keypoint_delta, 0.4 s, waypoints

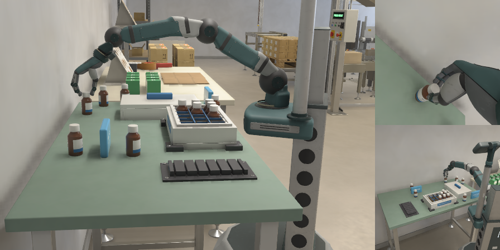R -384 307 1625, 0 100 0, -99 0 -14, 29, tips 15 25 125, 21 68 126, 4 69 125. Base. Camera 393, 0 26 97, 100 -2 0

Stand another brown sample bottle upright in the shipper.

R500502500480500497521500503t500502499i500497500m500492500 B500500500
